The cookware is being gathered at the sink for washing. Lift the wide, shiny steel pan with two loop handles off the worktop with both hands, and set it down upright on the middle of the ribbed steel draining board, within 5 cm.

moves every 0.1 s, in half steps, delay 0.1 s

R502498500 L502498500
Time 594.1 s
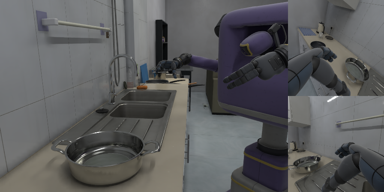C513 R533540551477563426409459493083t517489604i526592607m507592607e636536585 L568524406437555555560489579083t517511604i526408607m507408607e661554400

R502500500 L502502500
R502510500e500518492 L502510500e496516508
R504522500e497534488 L504522500e493532510
R502534500e497544488 L502534500e493544510
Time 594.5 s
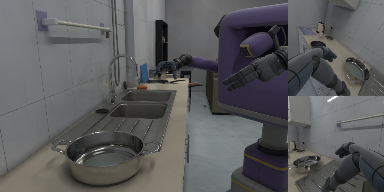C513 R533542551477563426409459493083t517489604i526592607m507592607e636538584 L568526406437555555560488579083t517511604i526408607m507408607e661555401

R502542500e497548486 L502544500e497548510
R502550500e499550482 L502552500e503550512
R502546500e499546486 L502546500e501548510
R502540500e497542490 L504538502e494544506
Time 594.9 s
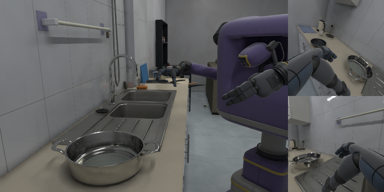C513 R533552551477563426409459494083t517489604i526592607m507592607e636548581 L567537406437555555560488579083t517511604i526408607m507408607e661565403

R504536502e498540492 L504536502e494544504
R504538502e500540492 L502540500e494544504
R502538500e497542490 L502540500e494544502
R502538500e497542490 L502538500e494544502
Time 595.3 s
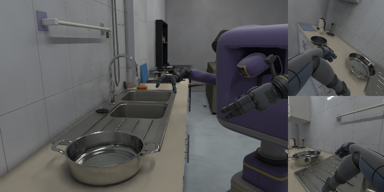C513 R533561551477563425409459493083t517489604i526592607m507592607e635557579 L567546406437555555560488579083t517511604i526408607m507408607e660575405

R502538500e497540490 L502538500e492544504
R502538500e498540492 L502538500e492544504
R502538500e497542490 L502538500e492544502
R502538500e497542488 L504538500e492544502
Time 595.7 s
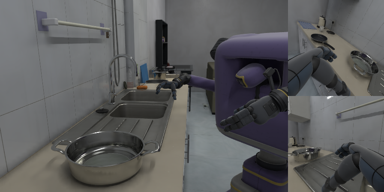C513 R533570551477563426409459493083t517489604i526592607m507592607e635567577 L567555406437555555560488579083t517511604i526408607m507408607e659586405

R502538500e497542488 L504538500e492544504
R504538500e497540488 L502538500e492544506
R504534500e497540488 L502532502e488544505
R502524502e496538492 L504522502e480542501
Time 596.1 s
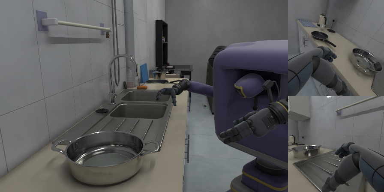C513 R533579551477563426409459493083t517489604i526592607m507592607e635576574 L567564406437555555560488579083t517511604i526408607m507408607e657596406

R502512502e496524494 L504510502e482526503
Re498510496 Le492508504
R504496500
hold
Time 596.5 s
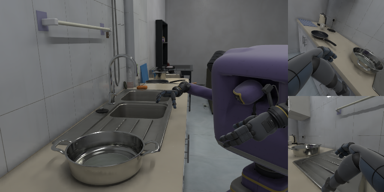C513 R533582551477563425409459493083t517489604i526592607m507592607e634581573 L568566406437555555560489579083t517511604i526408607m507408607e654601407

R502500500
hold
E499493
E497471
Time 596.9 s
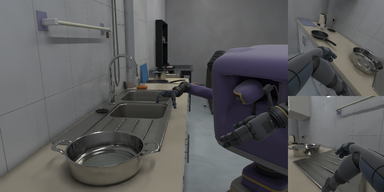C513 R534582551477563425409459493083t517489604i526592607m507592607e634581573 L568566406437555555560488579083t517511604i526408607m507408607e654601407

E495440
E493413
E492404
E492416
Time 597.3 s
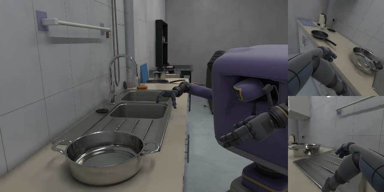C513 R534582551477563425409459493083t517489604i526592607m507592607e634581573 L568566406437555555560488579083t517511604i526408607m507408607e654601407

E495445
hold
hold
hold
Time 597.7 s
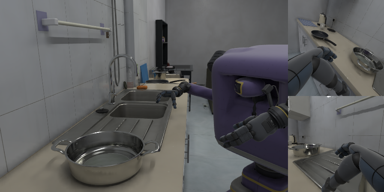C513 R534582551477563426409459493083t517489604i526592607m507592607e634581573 L568566406437555555560488579083t517511604i526408607m507408607e654601407

hold
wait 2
R489496493500498496500t500505501i500494500m500494500 L496498502496502500500t500495501i500506500m500506500e501498490
R474494482501498492500t500511501i500488500m500488500 L488500505494504501500t500489501i500512500m500512500e500496478
R451492471503496486500i500488500m500488500 L479500510490506501500i500512500m500512500e497492464
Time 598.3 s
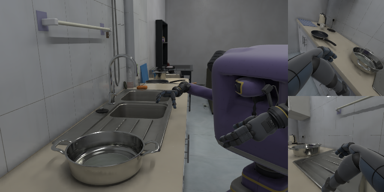C513 R533582551478563425409460493083t517490604i526591607m507591607e633581574 L567566407437555555560489579083t517510604i526409607m507409607e654601406

R432490456502492480500t500513500i500488500m500488500 L471500515484510504500t500487500i500512500m500512500e492486455
R419488448504492478500t500512500i500488500m500488500 L465500517480512504500t500488500i500512500m500512500e487482453
R412486440506492475500t500513500i500488500m500488500 L464500518478512502500t500487500i500512500m500512500e479482466
R412482436508492477500t500502500i500495500m500496500 L464498518478514502500t500497500i500505500m500504500
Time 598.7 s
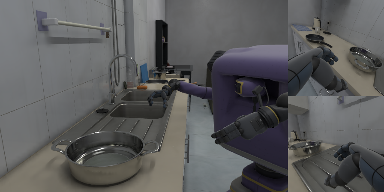C513 R519581542492567426404474487056t517505605i526576607m507576607e615578586 L561567410440560553566499576055t517495605i526424607m507424607e653598398

R413482434508492481500t500510499i500495499m500498499 L465498517478514504500t500490499i500505499m500502499
R415480432508494483500t500503500i500495500m500495500 L468496519478514504500t500497500i500505500m500505500
R415480430509494485500t500504500i500495500m500495500 L467496517480512504500t500496500i500505500m500505500
R419480431509494489500t500505500i500495500m500497500 L469496515480512502500t500494500i500506500m500503500e471480475
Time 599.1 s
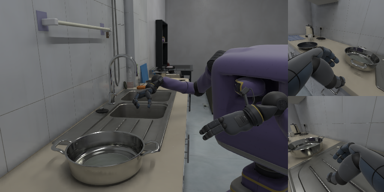C513 R499577527507571430403490480039t517514605i526568606m507568606e584569594 L552567414444568548573513567039t517486605i526432606m507432606e646595394

R427480433509494491500t500501500i500499500m500499500 L471496515480512502500t500499500i500501500m500501500e474472460
R442482443507496493500t500506500i500495499m500497500 L479496512484510504500t500494499i500505499m500503499e479476470
R458486460506498497500t500499500i500500501m500500501 L485496509488508503500t500502500i500499500m500499500
R467488465504498500500i500501500m500501500 L489496507490506501500i500499500m500499500
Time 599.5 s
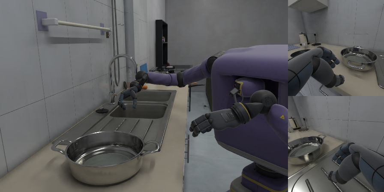C513 R483574513516575436403500475033t517517605i526564606m507565606e559554592 L546567417447573542578523558032t517483605i526436606m507436606e641590388

R467488469504498500500i500502500m500502500e453482470 L489498507490506501500
R467488467506498499500e455516454 L487498507490506501500
R464488459508498499500e454544436 L487496509488508503500
R459488454508498499500e450550422 L485496509488508503500
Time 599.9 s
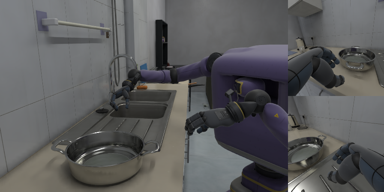C513 R475573506518577439404502473034t517516605i526565607m507565607e548550585 L542567418448576539580528552034t517484605i526435606m507435606e638588387

R457486450508498501500e451544412 L483498508488508501500
R448482437510498503500e446530395 L479498512484510502500
R438482422513498507500 L475496514480512504500
R436482414517498510500 L473498515478514504500
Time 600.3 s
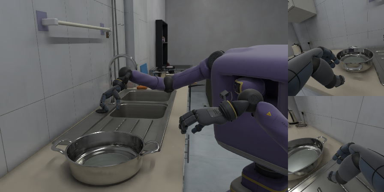C513 R464570495519581445404504472034t517515605i526565607m507565607e537559566 L538567421450579534583534543034t517485605i526435606m507435606e634586387

R437480412519500514500 L473498515478514502500e472472483
R445480411520504520500 L475500514478512502500e473462474
R456486414521508526500 L475502512478512502500e476466480
R468490423519510530500 L475502512478514504500e477474492
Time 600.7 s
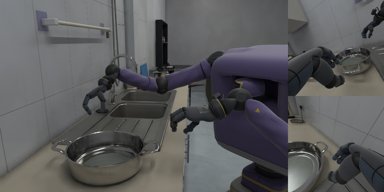C513 R450567476511590457404499472035t517515605i526565607m507565607e526554542 L531567424451584525586542528034t517485605i526435606m507435606e628580383

R477494432519512532500 L475504514480514504500
R482496437519514532500 L477504514478514504500
R486498439517514533500 L477506512478514502500
R488502441517514533500 L477508510478512502500
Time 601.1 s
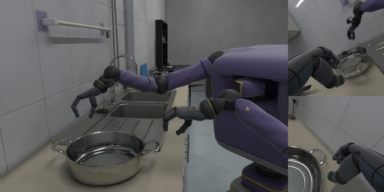C513 R442566461487595472404480479035t517515605i526565607m507565607e524551528 L525569427451586516587548512034t517485605i526435606m507435606e624575383

R487508443519514530500 L481512510480512504500
R485512451518512524500 L485514507482512504500
R486514461516510519500 L488512503484510502500
R490518475511506513500 L490512505
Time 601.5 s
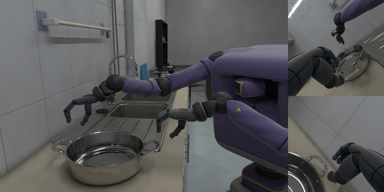C513 R438568449464593487409463484035t517515605i526565607m507565607e526550514 L520572428450587507587550496034t517485605i526435606m507435606e620572383

R495516486505502508500 L494512503498502500500
R498510496 L498506502
R502502500
hold
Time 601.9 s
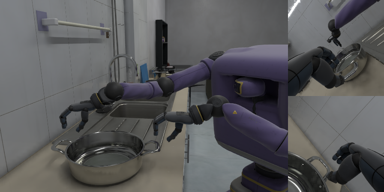C513 R435572445458591493411458484035t517515605i526565607m507565607e527549507 L518575429451587505586550492034t517485605i526435606m507435606e619571383

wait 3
R504496502
R506494503 L504496502
hold
L504496500
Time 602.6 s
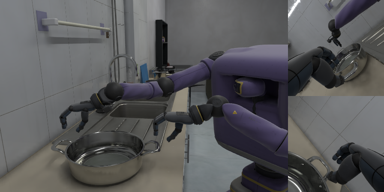C513 R436572445458591493411458485035t517515605i526565607m507565607e527550508 L518575429451587505586550492034t517485605i526435606m507435606e619572383

R504496500
hold
R504494500 L502496500
R504494502
R504494502e496504496 Le494502497
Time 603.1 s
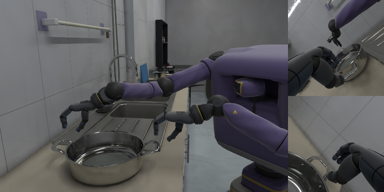C513 R436572445458591493411458485035t517515605i526565607m507565607e527550508 L518574429451587505586550492034t517485605i526435606m507435606e619571383

Re492510499 L502496502e489508493
Re492514499 Le487512493
Re490516499 Le487514493
R504492502e488520499 L504494502e485518493
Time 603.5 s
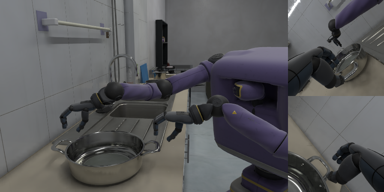C513 R436572445459591493411458485035t517515605i526565607m507565607e526552509 L518574429451587505586550492034t517485605i526435606m507435606e618573382

R504492502e486524499 Le481522492
Re486526499 L502494500e479522492
Re484528498 Le477524492
Re484528498 Le475524490
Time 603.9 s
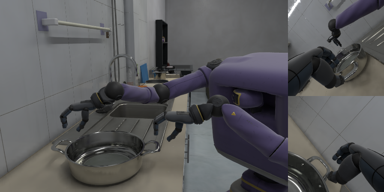C513 R436572445459591493411458485035t517515605i526565607m507565607e523558510 L518574429451587505586550492034t517485605i526435606m507435606e614578381

Re482530496 Le475524490
Re482528496 L502494500e473524493
Re482528496 Le473524493
Re483528494 Le473524493
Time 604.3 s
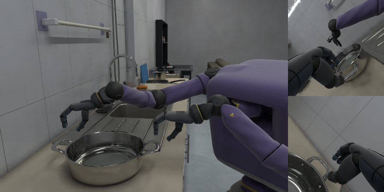C513 R436572445458591493411458485035t517515605i526565607m507565607e519565511 L518574429451587505586550492034t517485605i526435606m507435606e609583379

Re483528492 Le473524495
Re483526492 Le473524495
R502496500e483526492 Le473522495
Re483526490 Le471520495
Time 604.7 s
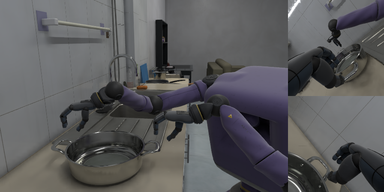C513 R436572445459591493411458485035t517515605i526565607m507565607e515571511 L518574429451587505586550492034t517485605i526435606m507435606e603589377

Re481526490 L502498502e471520495
Re483524492 Le471520495
R502498500e485520491 Le478516496
Re489514491 Le484512498
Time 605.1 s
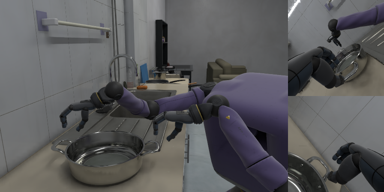C513 R436572445458591493411458485035t517515605i526565607m507565607e511577510 L518574429451587505586550492034t517485605i526435606m507435606e597593376

L504498500
R504500502e495508492 L502500500e494508499
Re497508492 Le496508498
hold
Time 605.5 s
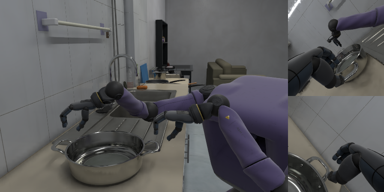C513 R436572446458591493411458485035t517515605i526565607m507565607e509580509 L519574429450587505586550492034t517485605i526435606m507435606e594595376

hold
R504496500
hold
hold
E500581
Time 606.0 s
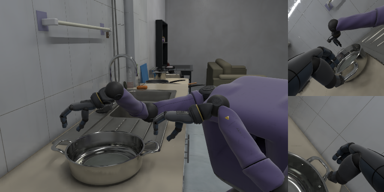C513 R436572446458591493411458485035t517515605i526565607m507565607e509580509 L518574429450587505586550492034t517485605i526435606m507435606e594595376

hold
hold
hold
hold
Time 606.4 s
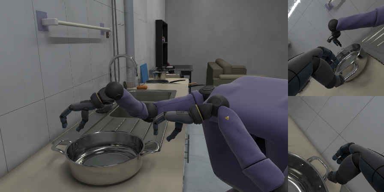C513 R436572445458591493411458485035t517515605i526565607m507565607e509580509 L518574429451587505586550492034t517485605i526435606m507435606e594595376

hold
hold
Re495484507
Re492472517
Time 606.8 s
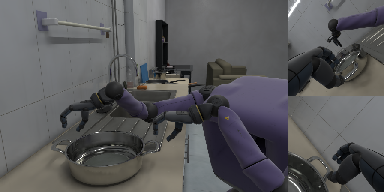C513 R436572445459591493411458485035t517515605i526565607m507565607e509580509 L518574429451587505586550492034t517485605i526435606m507435606e594595376

Re494470517
Re495472513
R504496500e495472509
Re497476508
